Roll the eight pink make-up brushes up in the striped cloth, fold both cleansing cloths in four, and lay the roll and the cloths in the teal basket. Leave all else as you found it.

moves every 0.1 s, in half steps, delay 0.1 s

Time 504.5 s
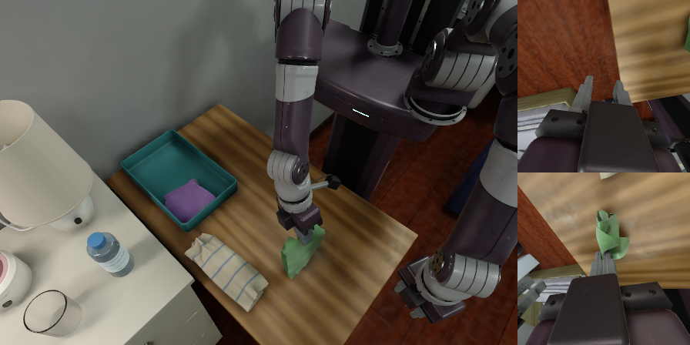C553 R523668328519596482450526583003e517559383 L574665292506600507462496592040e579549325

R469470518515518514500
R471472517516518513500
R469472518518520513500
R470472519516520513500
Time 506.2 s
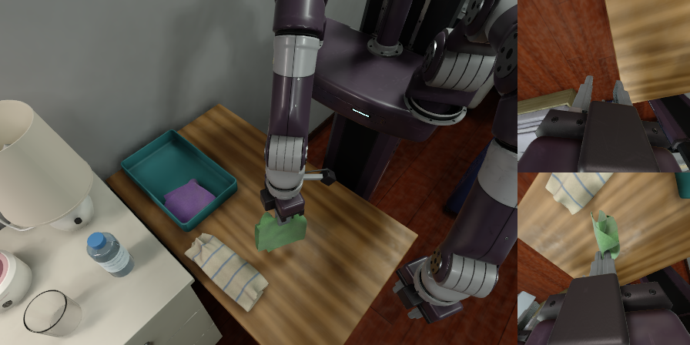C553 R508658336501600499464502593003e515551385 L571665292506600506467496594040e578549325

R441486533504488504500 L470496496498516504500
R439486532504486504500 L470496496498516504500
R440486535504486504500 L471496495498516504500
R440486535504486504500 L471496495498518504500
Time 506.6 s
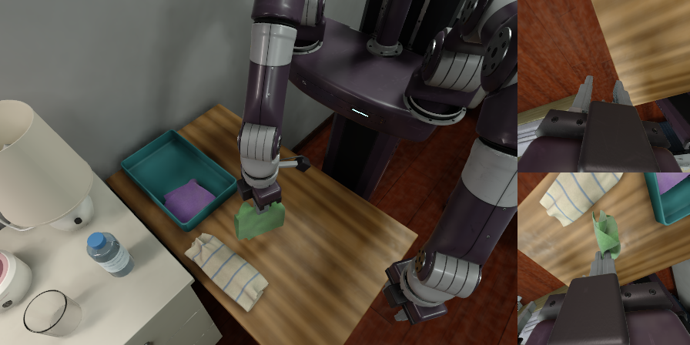C553 R495655342499600501455499589003e509548388 L565664290504600504478497598040e575549325

R440486535506486505500 L470496496498518504500
R441486533506488505500 L470496496496516503500
R440488535506488505500 L470496496496516503500
R441492537506490505500 L470496496498516504500
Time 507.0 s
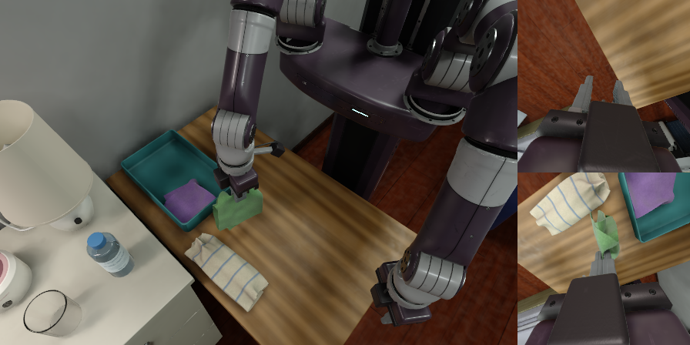C553 R482652349496600505446494584003e503546392 L558664289503600502491498600040e571550326

R442494540506490505500 L470496496498516504500
R441496542506492505500 L470496496498516504500
R443498543508492506500 L470496496498518504500
R443498543508492506500 L470496496498518504500
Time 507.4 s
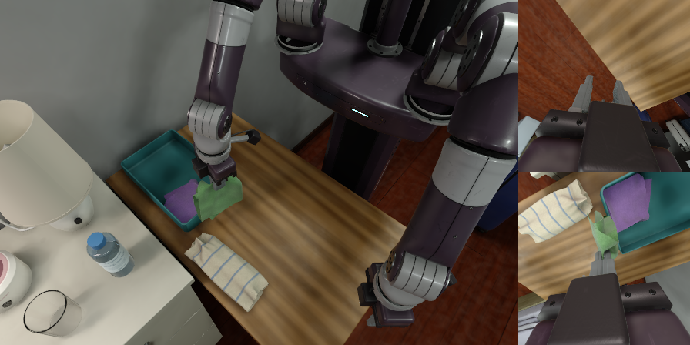C553 R470652358492599509441488580003e497545395 L552664287501600501504499600040e568551326

R444498541508492506500 L470498498499516502500
R444498541507492508500 L468498502499516502500
R444498541507492508500 L466498505499516502500
R444496541508492506500 L464500509499518502500
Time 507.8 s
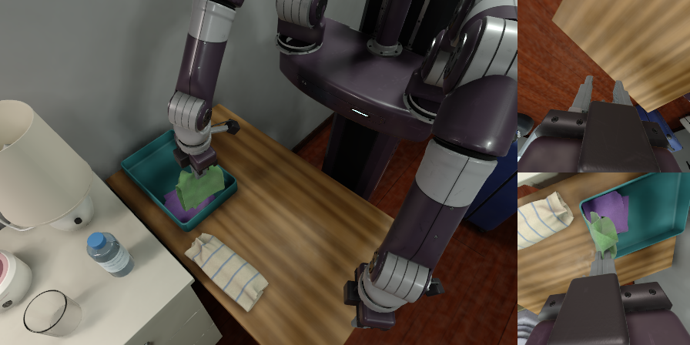C553 R457652366487598513437481576003e492545398 L545664287500600500516500599040e565552327

R443496543508492506500 L463502511499518502500
R441498542505492507500 L462500512499516502500
R442498540505492507500 L462500512499516502500
R444498541508492506500 L462502514500518500500
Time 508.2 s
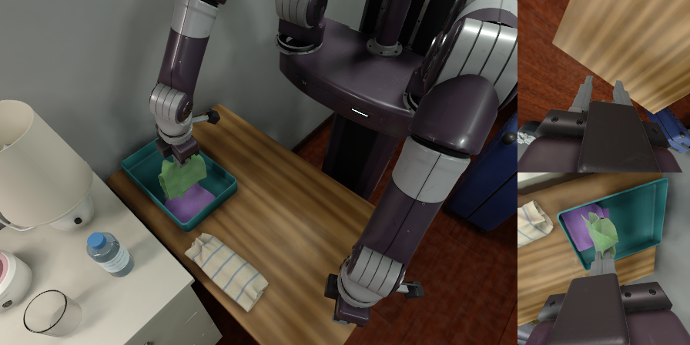C553 R445652375483597517434476571003e486546401 L537664289499600500529500596040e560553328

R445498542510494507500 L462502514500518500500
R445500542509494509500 L462502512500516500500
R446502545507496508500 L462502512499516502500
R447502547507496508500 L462502512499516502500
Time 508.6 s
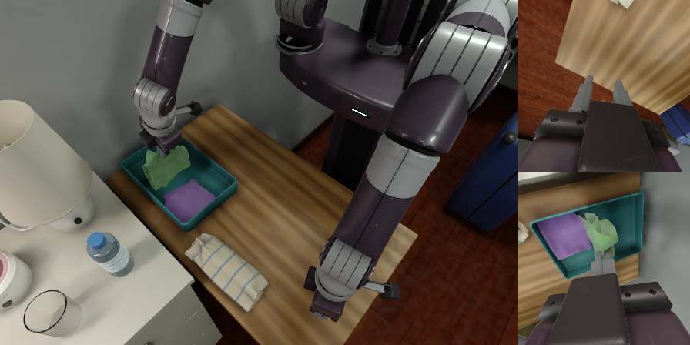C553 R433652384477595522432468567003e481547405 L528665292500600500541500591040e555555330

R447502547509496509500 L462500512499516502500
R450504546511498510500 L462502514500518500500
R450504546508498511500 L463502515500518500500
R448504545508498511500 L462502512499516502500
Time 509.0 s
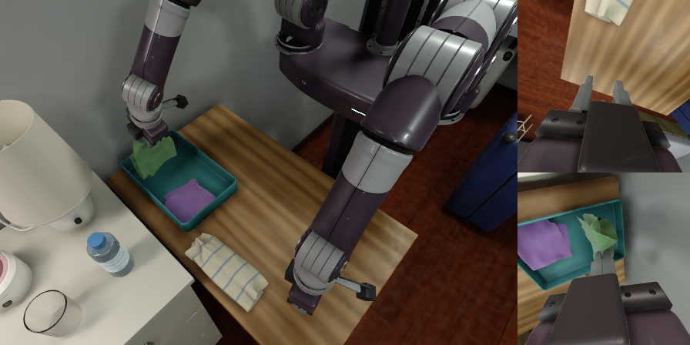C553 R422653394471592527433460563003e476550408 L519666294500600500553500585040e550558331

R450508546508498511500 L462502512499516502500
R453514544510498512500 L462502512500518500500
R461532537512498513500 L464502513500518500500
R470544528512500513500 L465502512501516503500
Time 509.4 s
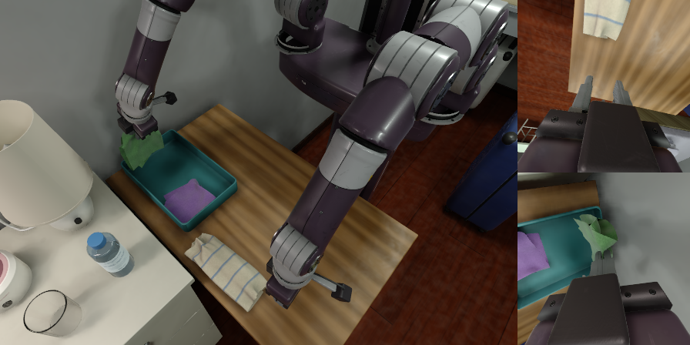C553 R411657403465587533436452559003e471556410 L511667297500600500563500578040e546561333

R482540518508500511500 L472502511502512501500
R491528509505498507500 L483500507500508500500
R498514504 L494498504
hold
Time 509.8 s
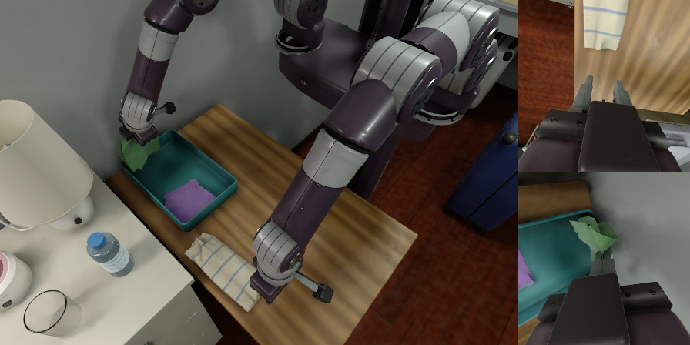C553 R408664406461584537438446557003e469563409 L506667298500600500568500573040e543562334

hold
hold
hold
hold
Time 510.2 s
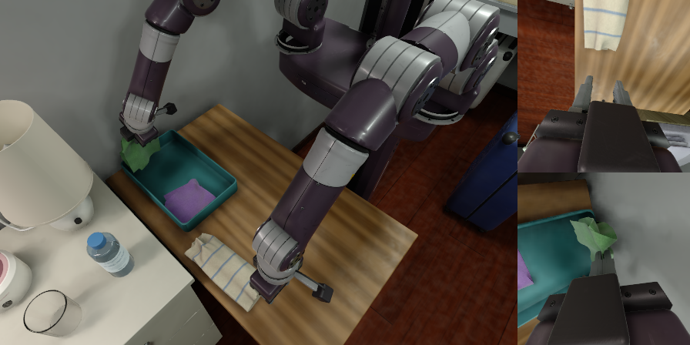C553 R408664406460584537438446557003e469563409 L506667298500600500568500573040e543562334

hold
L502498501
hold
hold
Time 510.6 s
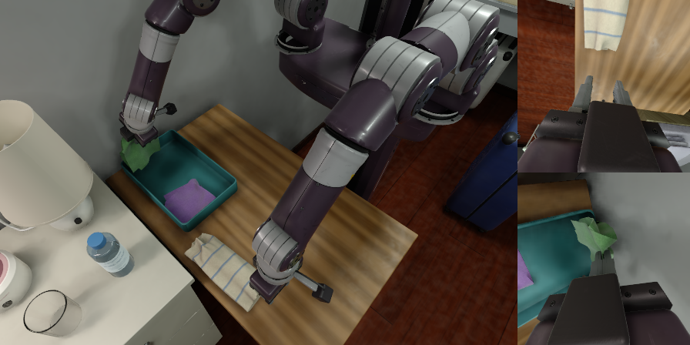C553 R408664406460584537438446557003e469563409 L506667298500600500568500573040e543562334

hold
hold
R503496499 L504498500
hold
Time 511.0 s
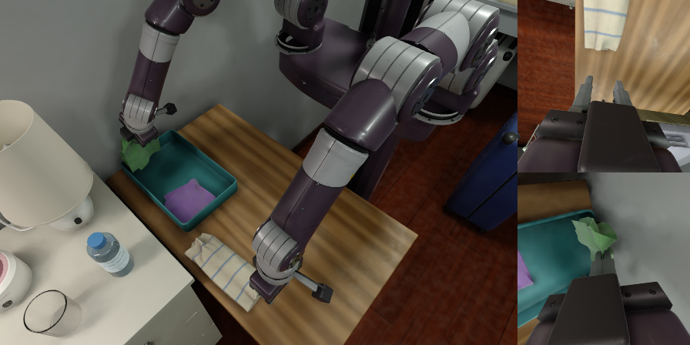C553 R408664406460584537438446557003e469563409 L506667298500600500568500573040e543562334

hold
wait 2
R504504500
R504508500501500503500
R505516498502500505500
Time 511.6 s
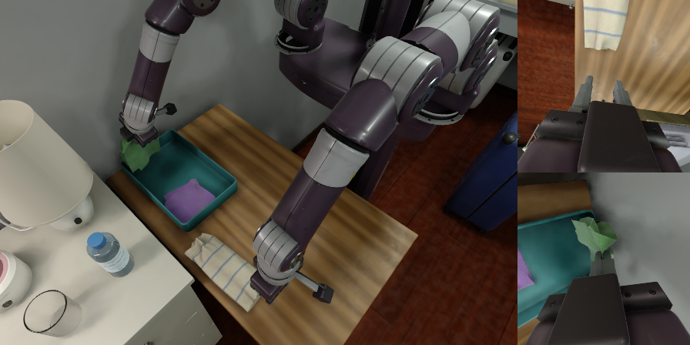C553 R409665405460584537438445556003e469564409 L506667298500600500568500573040e543562334

R505520498
R506522496503500504500
R510522494503500504500
R513518491
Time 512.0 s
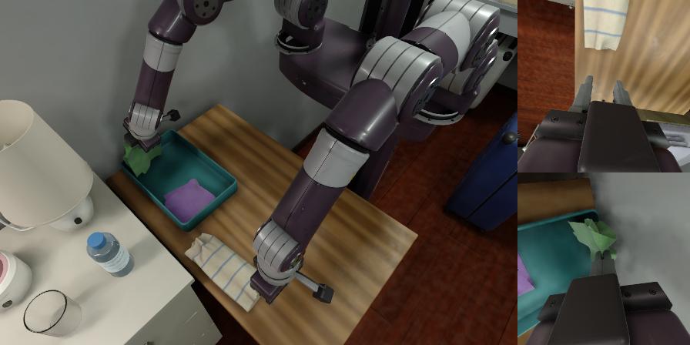C553 R410670404458582539440443556003e469569406 L506667298500600500568500573040e543562334

R517514488501500503500
R519512485501500503500
R519512485501500503500
R519512485501500503500
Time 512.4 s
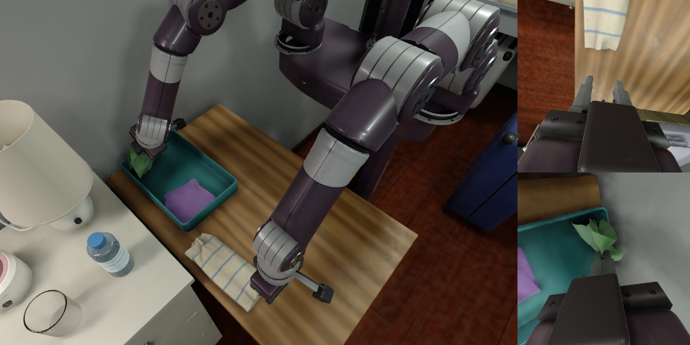C553 R413673402457581540441441555003e471571404 L507667298500600500568500573040e543562334

R521512486
R521512486502500501500
R518512487502500501500
R518514487501500503500
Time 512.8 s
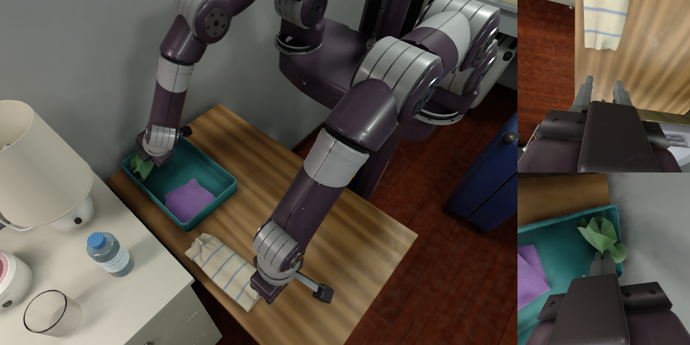C553 R417676398456580541441440555003e473574401 L507667298500600500568500573040e543562334

R518516487
R518516487
R519514485
R518514487502500501500
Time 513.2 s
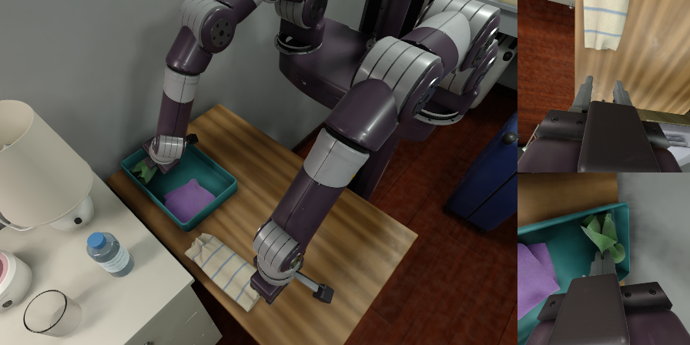C553 R420680395455580541442439554003e475578398 L507667298500600500568500573040e543562334

R516514486
R518516487
R517516488
R517516488 L502498501
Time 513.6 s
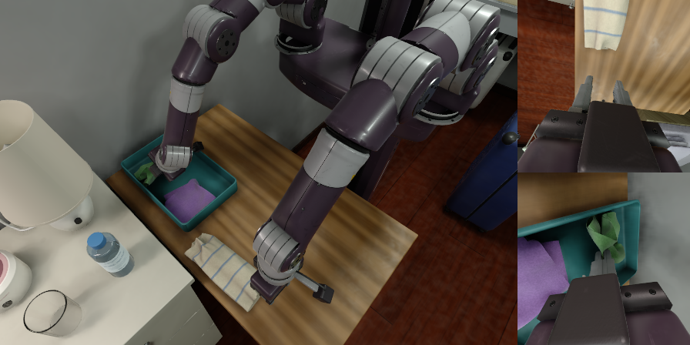C553 R424684392455579542442439554003e477581395 L507667298500600500568500573040e543562334

R518516487
R518516487499500502500
R518516487
R515516488
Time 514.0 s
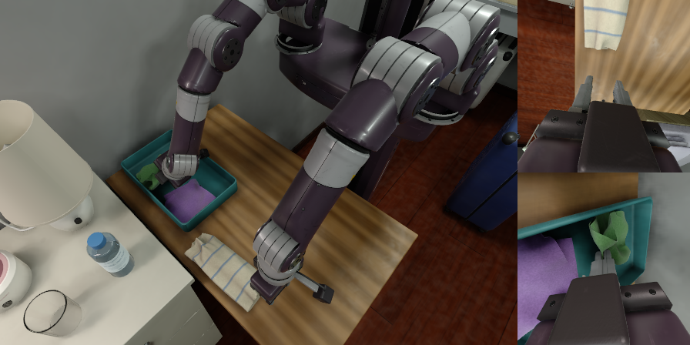C553 R427688389455579542443438554003e479585393 L507667298500600500568500573040e543562334

R514516489
R512510490
R510506494
hold
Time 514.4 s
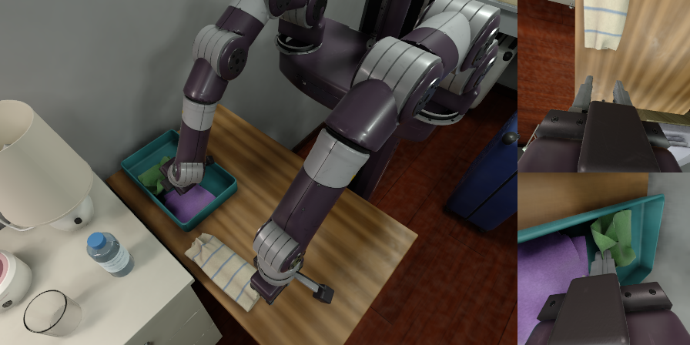C553 R430691386455579542443438554003e480588391 L507667298500600500568500573040e543562334

hold
R502498501
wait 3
R502498501500500500513
hold
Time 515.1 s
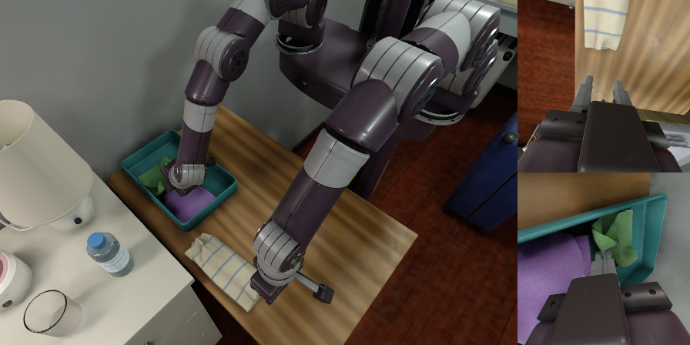C553 R430691386455579542443438554003e481588391 L507667298500600500568500573040e543562334

hold
R501498503
hold
hold
R503496499500500500494
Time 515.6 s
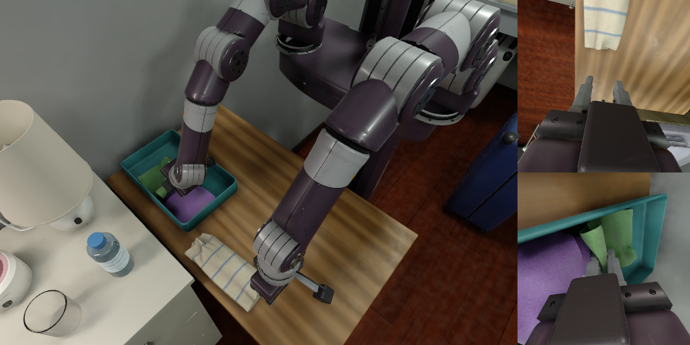C553 R430691386455579542443438554016e481588391 L507667298500600500568500573040e543562334

R506490496499500497500
R510480494496500496493
R516472490495498493503
R514468489490498488511
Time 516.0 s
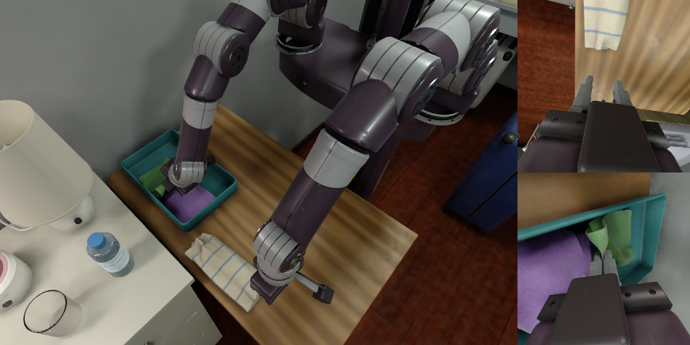C553 R432687384458582539439443555017e481583391 L507667298500600500568500573040e543562334

R507468495486500484500
R500474500481502479500
R498478504480502477500
R496478504480500477503
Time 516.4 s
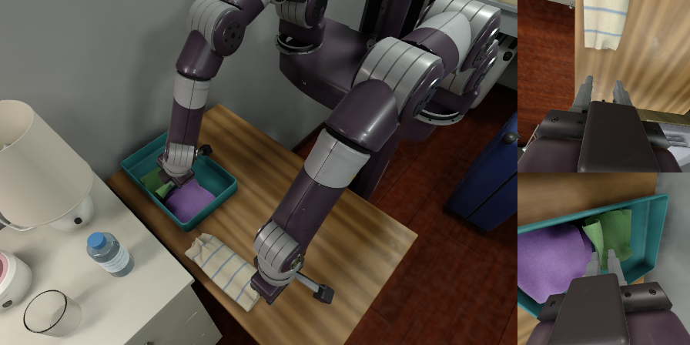C553 R433682383469591529433458561017e478573395 L507667298500600500568500573040e543562334

R496480504480500477500
R493484505480500477504
R489490508479500476500
R484492510478502478504
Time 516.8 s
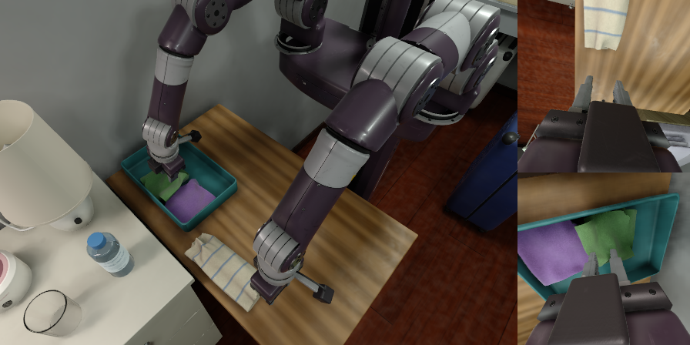C553 R431679384485598514428479566025e471567402 L507667298500600500568500573040e543562334

R483494512479502478500
R486496511483500480500
R491496509488500485500
R496496504491500491500
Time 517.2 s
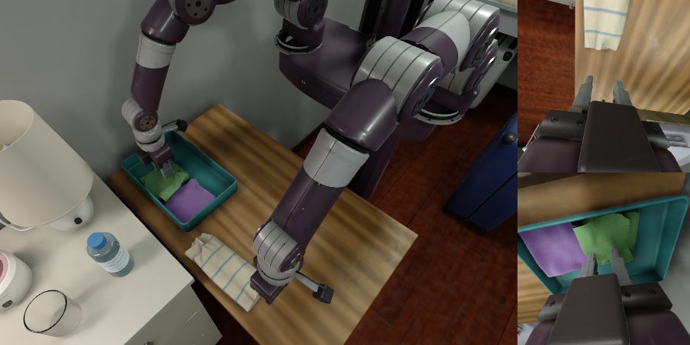C553 R427678386499600502427498568029e465566408 L506667298500600500568500573040e543562334

hold
hold
hold
hold
hold
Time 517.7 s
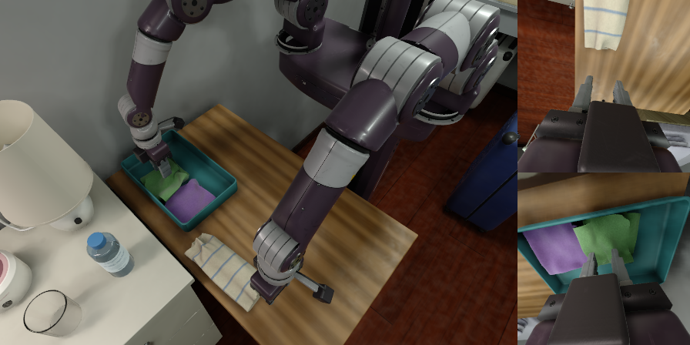C553 R427678386500600500426500568029e464567409 L506667298500600500568500573040e543562334

R505500507500500500503
R507502513500500500508
R510504521
R513506527500500500504
